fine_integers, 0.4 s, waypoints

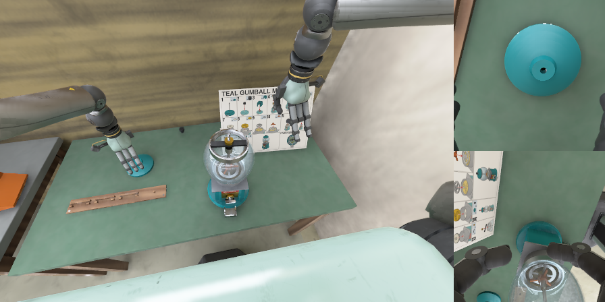R 520 -276 338, 1 0 -100, -97 -24 -1, 33, tips 0 -26 129, 23 98 133, 0 24 131, -23 100 132. L 630 333 109, -2 -1 -100, 93 38 -3, 126, tips 0 84 140, 23 -83 142, 0 -83 141, -23 -83 141. Base. Camera 126 -12 727, 59 -10 -80, -17 -99 0
52019,-27611,33795,-24640,19374,-42,3251,0,-2605,12857,2303,9825,13299,0,2416,13061,-2303,9965,13179,62963,33290,10879,-17483,-25955,396,12610,0,8417,13983,2303,-8267,14161,0,-8275,14136,-2303,-8254,14114,0,0,0

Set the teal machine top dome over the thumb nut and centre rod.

52031,-27646,33799,-24640,19374,-32,3240,0,-2583,12855,2303,10246,12893,0,2425,13053,-2303,10404,12760,64168,35160,7300,-15708,-27075,331,12610,0,8405,13945,2303,-8328,14097,0,-8271,14089,-2303,-8221,14130,-4,11,0
